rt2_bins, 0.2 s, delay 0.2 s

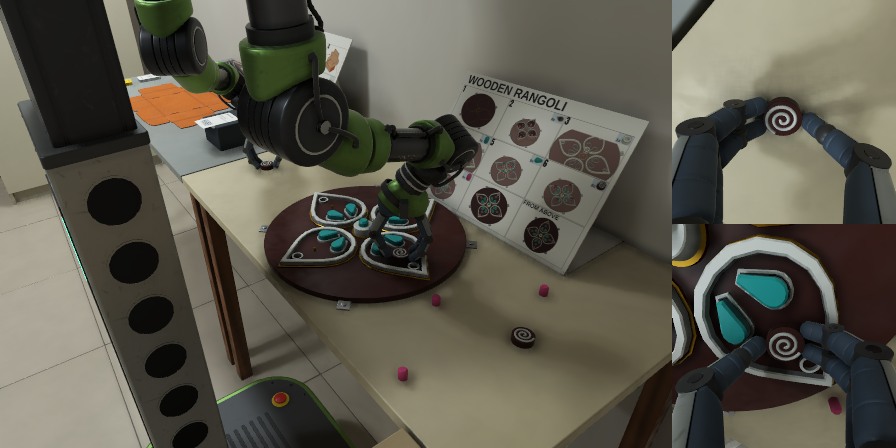R 341 -122 34, -1 3 -100, 78 -62 -2, 31, tips 0 -25 146, 12 23 146, -12 24 146. L 338 438 17, 0 0 -100, 72 -69 0, 31, tips 0 25 146, 12 -24 147, -12 -23 147. Base. Camera -180 -726 598, 45 72 -53, 83 -56 -5

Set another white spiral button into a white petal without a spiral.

0 128 128 128 128 128 128 182 128 128 128 128 128 128 128 128 128 128 128 128 128 128 128 225 128 122 127 128 132 127 128 130 127 128 128 128
